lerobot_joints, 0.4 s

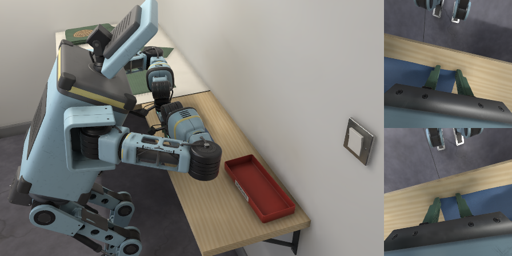R joints 113 32 -92 131 80 -90 -80, 348 -94 13, 0 0 -100, 1 100 0, 37. L joints 113 31 -92 132 80 -90 -78, 345 92 13, 0 0 -100, -2 100 0, 37. Torso joints 340. Base. Camera 119 -1259 936, 21 81 -55, 96 -28 -5
{"right_j1.pos": 112.8, "right_j2.pos": 31.6, "right_j3.pos": -91.6, "right_j4.pos": 131.4, "right_j5.pos": 80.0, "right_j6.pos": -90.5, "right_j7.pos": -79.7, "right_grip.pos": 34, "left_j1.pos": 113.3, "left_j2.pos": 31.4, "left_j3.pos": -92.3, "left_j4.pos": 131.8, "left_j5.pos": 80.1, "left_j6.pos": -89.8, "left_j7.pos": -78.2, "left_grip.pos": 34, "t1.pos": 340.0, "forward.pos": 0.0, "left.pos": 0.0, "turn_left.pos": 0.0}

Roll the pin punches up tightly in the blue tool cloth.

{"right_j1.pos": 112.5, "right_j2.pos": 30.2, "right_j3.pos": -91.6, "right_j4.pos": 130.5, "right_j5.pos": 79.9, "right_j6.pos": -90.4, "right_j7.pos": -79.2, "right_grip.pos": 14, "left_j1.pos": 113.1, "left_j2.pos": 29.7, "left_j3.pos": -92.3, "left_j4.pos": 130.6, "left_j5.pos": 80.2, "left_j6.pos": -89.9, "left_j7.pos": -77.7, "left_grip.pos": 17, "t1.pos": 339.7, "forward.pos": 0.2, "left.pos": 0.0, "turn_left.pos": 0.0}
